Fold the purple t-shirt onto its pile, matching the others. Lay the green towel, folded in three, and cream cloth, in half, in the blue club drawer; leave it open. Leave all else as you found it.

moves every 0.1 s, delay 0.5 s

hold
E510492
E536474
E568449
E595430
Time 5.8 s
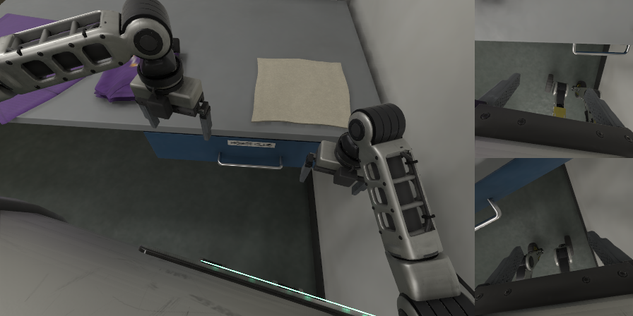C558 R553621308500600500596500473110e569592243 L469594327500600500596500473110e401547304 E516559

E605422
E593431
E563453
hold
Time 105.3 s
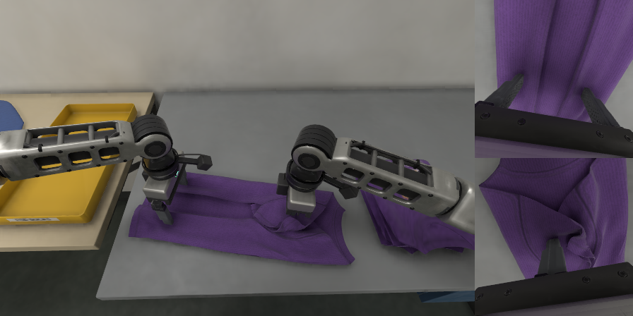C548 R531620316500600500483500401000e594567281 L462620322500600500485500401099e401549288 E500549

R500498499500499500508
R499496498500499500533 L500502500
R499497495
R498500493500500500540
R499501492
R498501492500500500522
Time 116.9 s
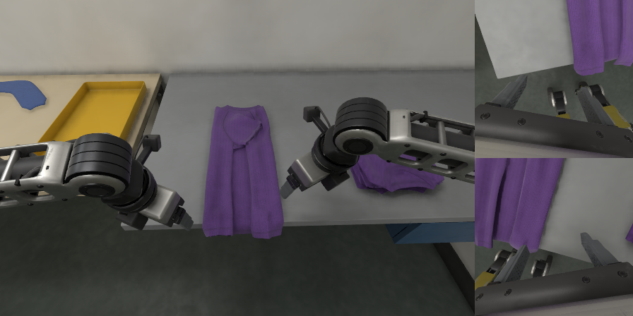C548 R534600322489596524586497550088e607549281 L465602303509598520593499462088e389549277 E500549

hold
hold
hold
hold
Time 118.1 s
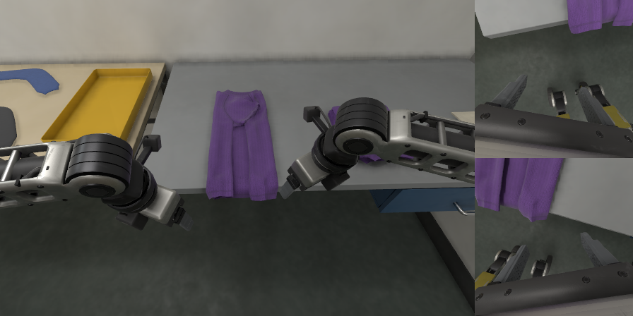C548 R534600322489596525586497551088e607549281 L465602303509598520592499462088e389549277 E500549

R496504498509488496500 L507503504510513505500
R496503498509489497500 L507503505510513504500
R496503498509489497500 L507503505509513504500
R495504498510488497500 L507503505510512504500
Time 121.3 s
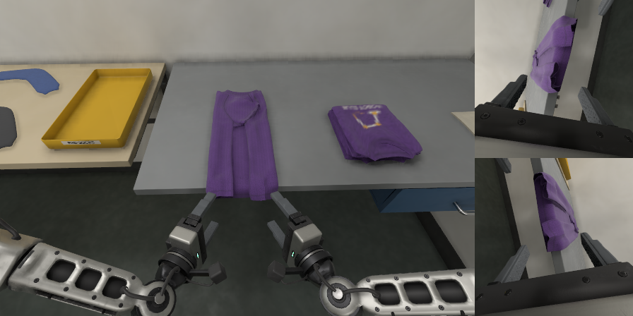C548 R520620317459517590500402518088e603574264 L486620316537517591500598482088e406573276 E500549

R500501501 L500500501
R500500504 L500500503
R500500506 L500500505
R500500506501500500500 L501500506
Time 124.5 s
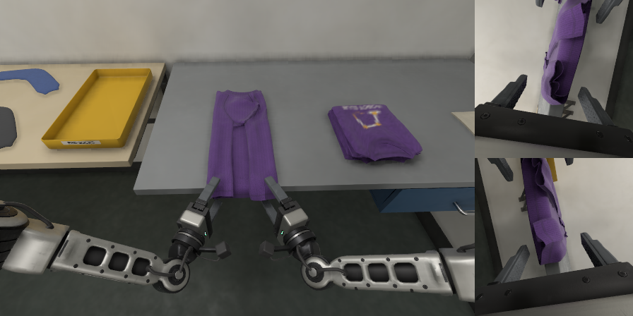C548 R518622333459504591500400505088e597576269 L487622332537505593500600495088e411573280 E500549

R500500500501500500487 L500500500500500500486
R500500499
R500500498500500500487 L500500499500500500487
R500500497 L500500497
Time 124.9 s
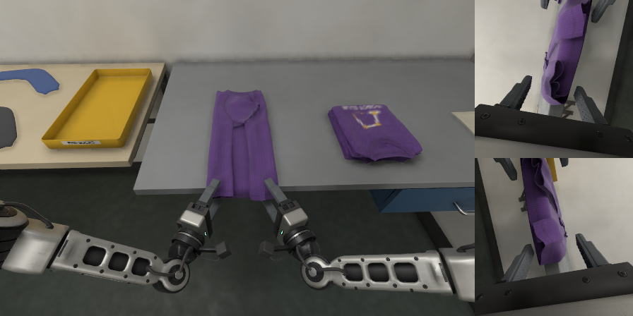C548 R518622333459504591500400505072e597576270 L487622332537505593500600495073e411573280 E500549

R500500496500500500488 L500500496500500500488
R500500496 L500500495
R500500495500500500489 L500500495500500500489
R500501495 L500500495
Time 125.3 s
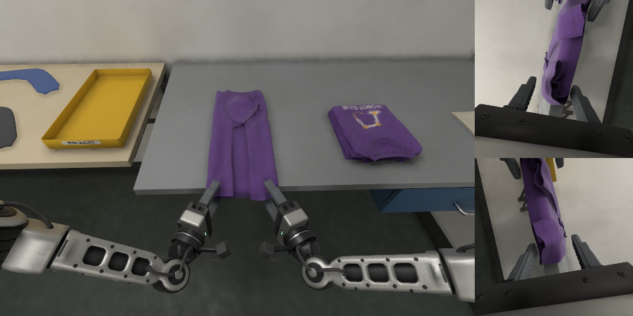C548 R518622332459504591500400504046e597576269 L487622332537505593500600495046e411573280 E500549

R500501495500500500492 L500500496501500500492
R500500496 L500500497
L500500498
R500500499 L500500498
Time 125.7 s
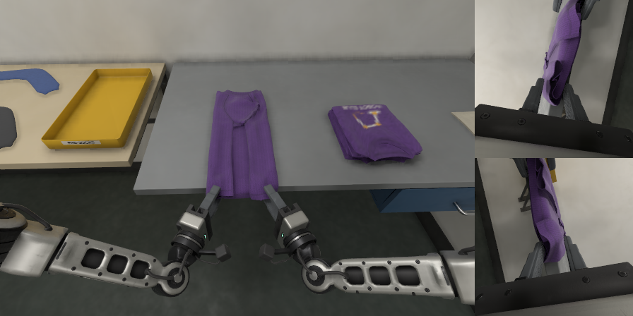C548 R518622331459504591500400504024e597576269 L487622330537505593500600495023e411573280 E500549

hold
hold
hold
R500499503 L500500504
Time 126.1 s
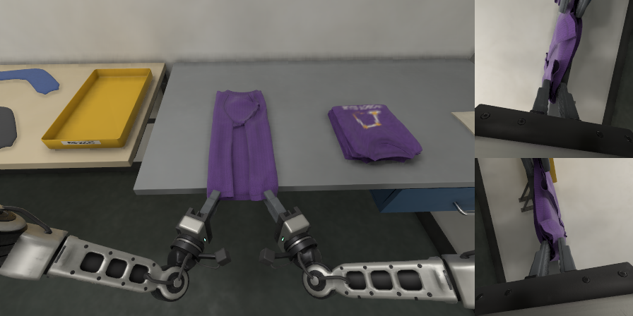C548 R518622329459504591500400504016e597577268 L487622328537504593500600496015e411574279 E500549

R500499507e499497506 L500500507
R500499509 L500500508
R500499507499500500492 L500500508500500500492
R500499504499500500492 L501499505500500500492
R500499502500500500495
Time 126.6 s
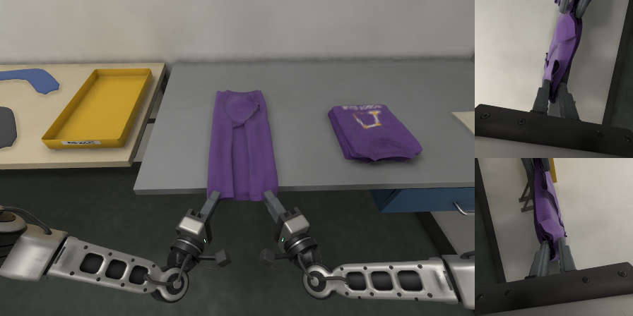C548 R518622329459504591500400504016e597577268 L487622329537504593500600496015e411574279 E500549

L500499500
hold
hold
hold
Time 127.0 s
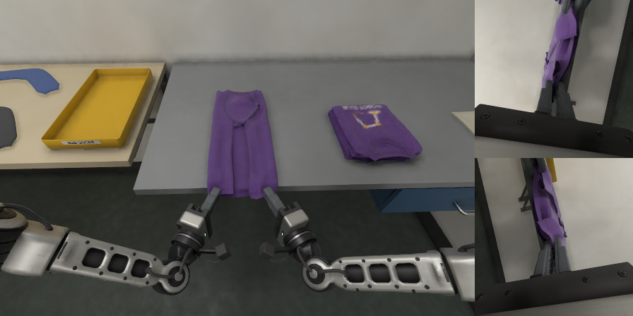C548 R518621332459504591500400505005e597576270 L487621332537504593500600496006e411573280 E500549

R500500500
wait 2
R500493496495501500500 L500493495495500499500
R500485492490501500500 L500485491490499499500
R501482490488500499500 L500481490488499500500e485483504
R500482490488499500500 L500482490487500500500
R500482490488500500500 L500483490487501500500
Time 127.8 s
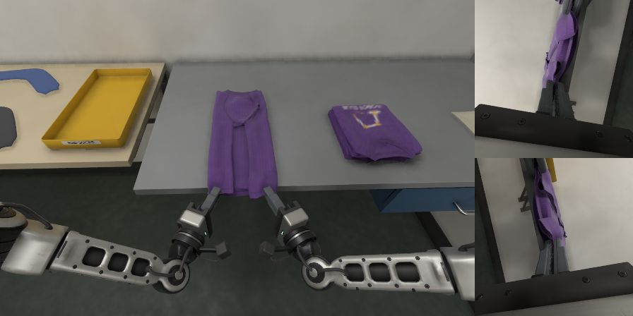C548 R518621332459504591500400504003e597576270 L487621332537504593500600496006e411573280 E500549

R500482489488500500500 L500482489488500499500
R500482491487500500500 L500482490488500499500
R500482492487500500500 L500482492487500500500
R500482492487500500500 L501481493487500500500
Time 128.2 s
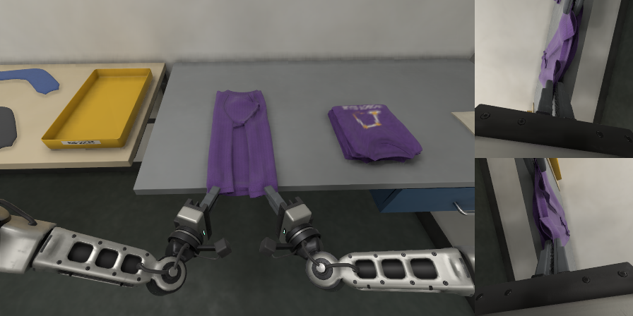C548 R518616329459515590499401516003e602572269 L487616329536515592501599484006e407569281 E500549

R500482492487500500500e506480510 L501481492487500500495e494481507
R500481492486500499500 L500482491487500500500e494479508
R500482491486500499500 L500482491487500499500
R500482491487500500500 L500481492487500499500
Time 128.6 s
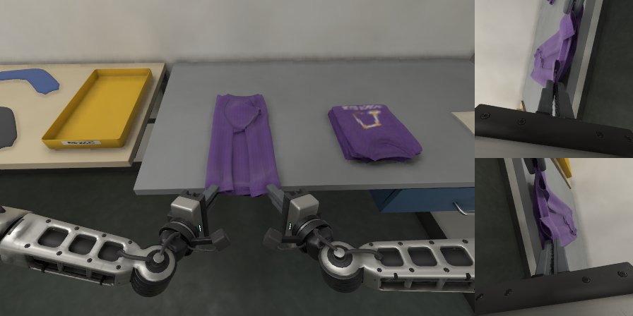C548 R518608325459532586499406535003e607565269 L487609324536532588501594465006e401562281 E500549

R500481491486500500500 L500481492487500500500
R500480492485500500500 L500480492485500500500
R500479493484500500500 L500479493483500500500
R501479494483500499500 L501478493483500499500
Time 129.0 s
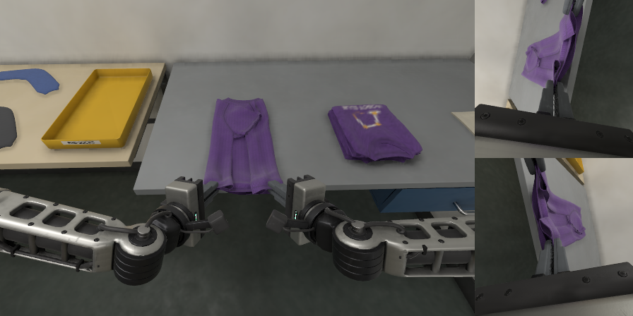C548 R518600321459548578499415552003e610557273 L487600320537548579501585447004e398554284 E500549

R500478493483500499500 L500478493483500500500
R500478492483500500500 L500478492483500500500
R500478492482500500500 L500477492483500499500e497471501
R500477493482500500500 L500477492483500499500
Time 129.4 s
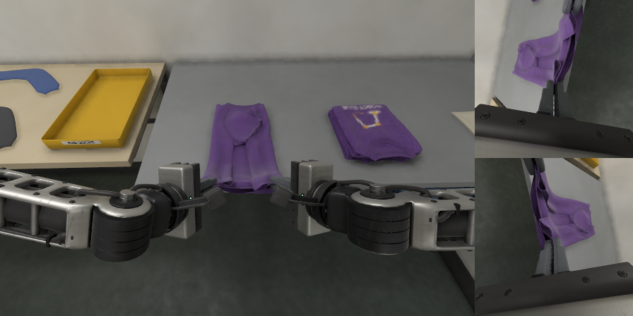C548 R518592318459563566499427569003e612548276 L487592317537563568502573431004e396545286 E500549

R499478492484500500500 L500478493484500500500
R500487494490500500500 L501487495489500500500
R500496498
hold
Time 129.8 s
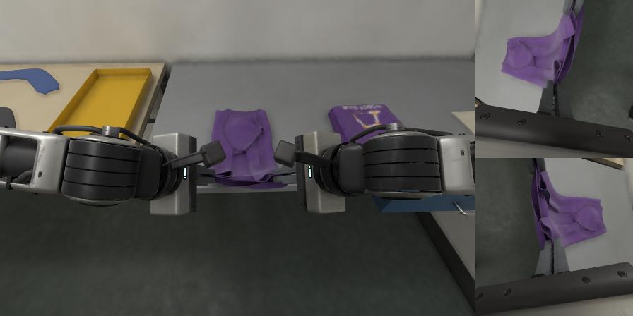C548 R518582315460577549498446584003e612537280 L487582314537578551502554416004e395533288 E500549

hold
hold
hold
hold
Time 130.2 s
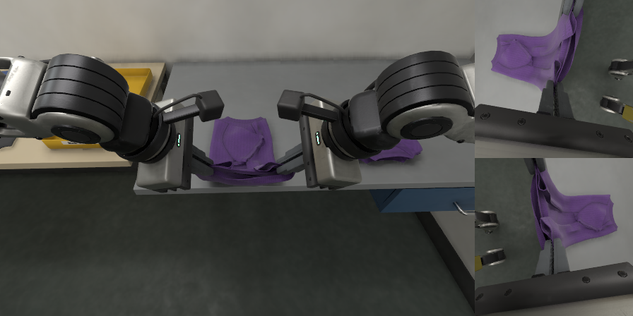C548 R518573312460586532498465594003e611530282 L487573311538586533503535406004e394524288 E500549

hold
B496500500
B484500500
B470500500
B464500500
B469500500
B484500500
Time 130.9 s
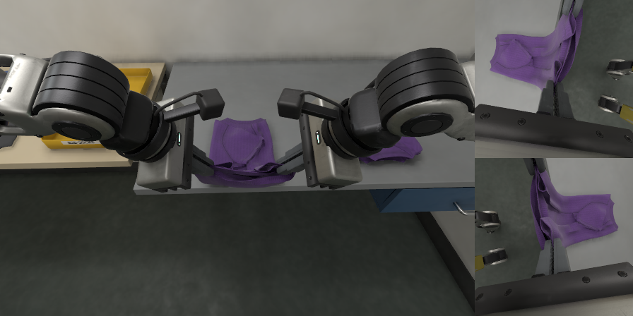C548 R518573312460586531498465594003e611530282 L487573311538586533503534406004e394524288 E500549

R500501502499500499500
hold
R500500501499500500500
L500499499
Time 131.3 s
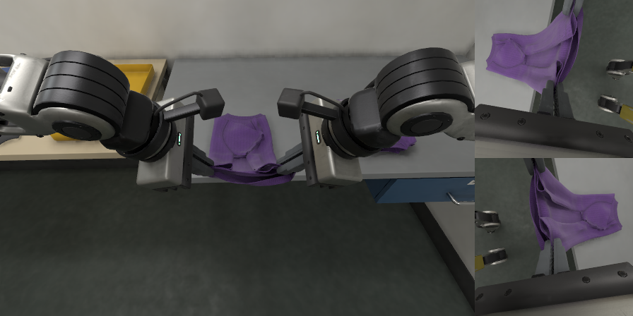C548 R518573312460586531498465594003e611530283 L487573311538586533503534406004e394524288 E500549

hold
hold
hold
hold
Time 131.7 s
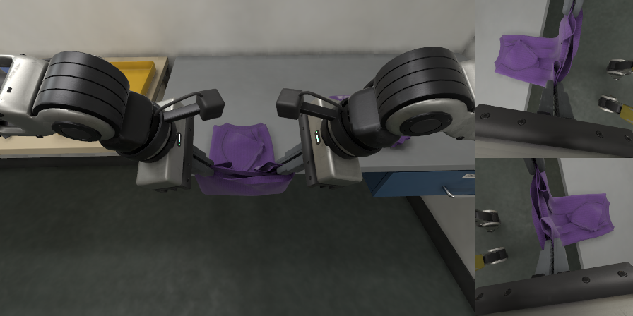C549 R518573312461587531498466594003e611530282 L487574311538586533503534406004e394524288 E500549

hold
hold
hold
hold
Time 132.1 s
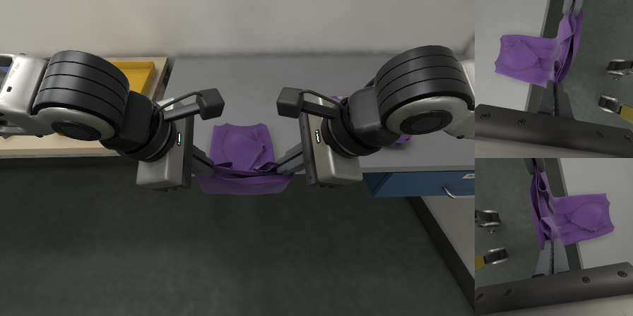C548 R518573312461587531498466594003e611530283 L487573311538586533503534406004e394524288 E500549

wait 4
R500499501 L500499501
R500494508499500500500 L500494508499500500500
R500489516498500500500 L500489516498500500500
R500487520498500500500 L501487520497500500500
R500486520498500500500 L501486521498501500500
R500486520498500500500 L500486520498501500500
R500487519498500500500 L500487518498500500500
R500492511 L500492512
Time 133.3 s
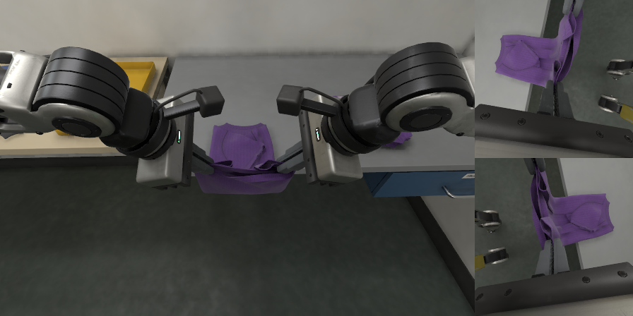C548 R518572313461587530498466594003e611529283 L487572312538586533503534406004e394524288 E500549

hold
R500500500
hold
hold
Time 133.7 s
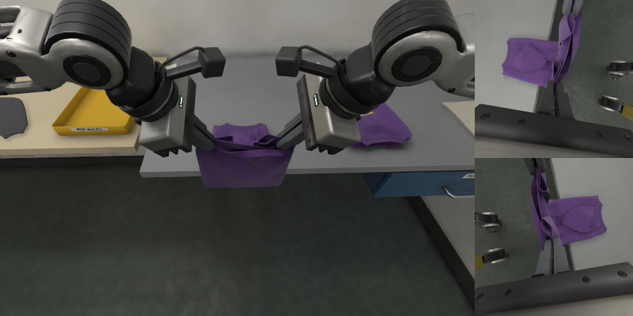C548 R518566322461588527498469595003e608527286 L487566321538588529502531405004e396521289 E500549

B501500500
B509500500
B523500500
B539500500
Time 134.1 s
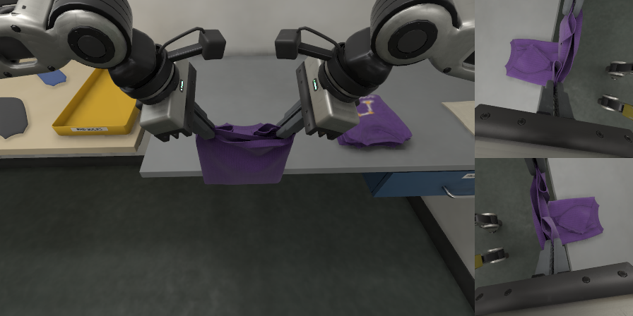C548 R518564325461588527498470595003e607526287 L487564324538588528502530405004e397520290 E500549

B550500500
B555500499
B554500499
B548500500
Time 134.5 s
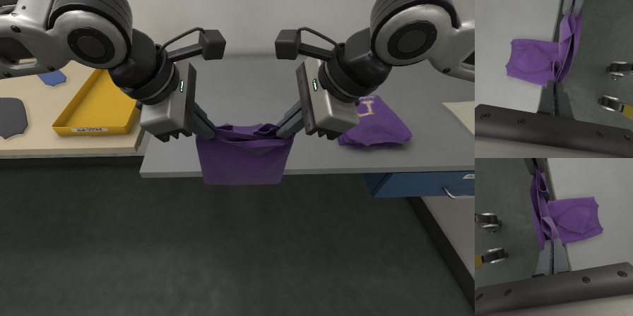C548 R518564325461588527498470595003e607526287 L487564324538588529502530405004e397521291 E500549

B536500500
B520500500
hold
hold
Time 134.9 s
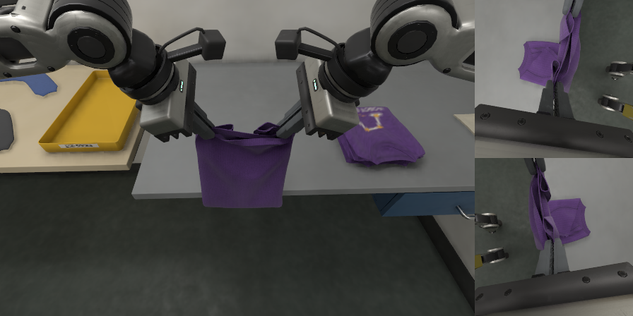C548 R518564325461588527498470595003e607526286 L487564324538588528502530405004e397520290 E500549

hold
hold
hold
hold
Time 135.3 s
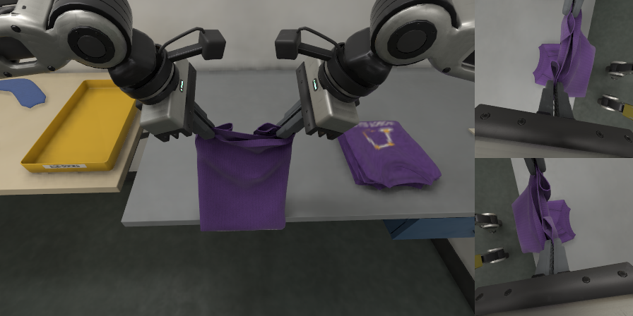C549 R518565325461588526498471596003e607526286 L487565324538588528502529404004e397520289 E500549

hold
hold
hold
hold
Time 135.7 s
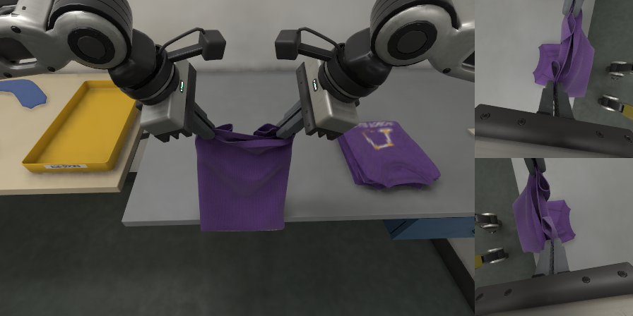C548 R518564325461588527498470595003e607526286 L487564324538588528502530405004e397520290 E500549

hold
hold
hold
hold
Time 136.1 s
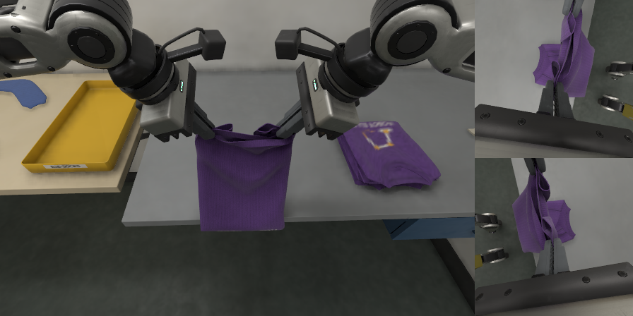C548 R518564325461588527498470595003e607526286 L487564324538588528502530405004e397520290 E500549

hold
hold
hold
R499508506497500499500 L500508506497500501500
